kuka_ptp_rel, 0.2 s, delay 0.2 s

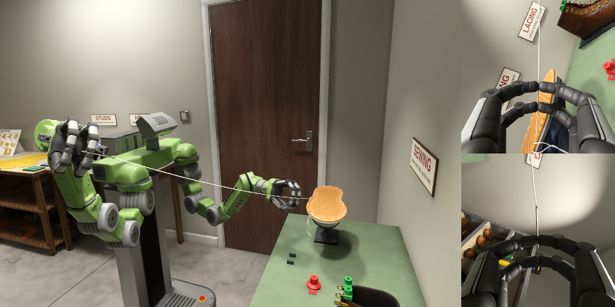R joints 72 69 56 40 76 -95 -6, 427 -679 1335, 90 -44 0, 18 37 91, 0, tips 18 -7 130, 18 6 131, -18 6 130, -18 -6 130. L joints -23 20 54 68 20 -61 34, 718 -86 1030, 90 -43 0, -15 -31 -94, 0, tips 18 7 131, 18 -6 131, -18 -7 131, -18 7 132. Torso joints 400. Base. Camera 890 -1037 1444, -40 89 -24, 92 40 -5

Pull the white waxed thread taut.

R: PTP_REL {A1 -1.82, A2 -5.60, A3 5.31, A4 2.61, A5 -0.12, A6 -1.95, A7 7.03}
L: PTP_REL {A1 0.54, A2 -0.26, A3 0.34, A4 0.31, A5 0.75, A6 0.85, A7 2.32}
L: SET_thumb({thumb_x 0.0, thumb_y -1.9, thumb_z -0.4})
L: SET_index({index_x 0.0, index_y 1.8, index_z -0.8})
L: SET_middle({middle_x 0.0, middle_y 2.3, middle_z -0.9})
L: SET_ring({ring_x 0.0, ring_y -2.3, ring_z -0.8})
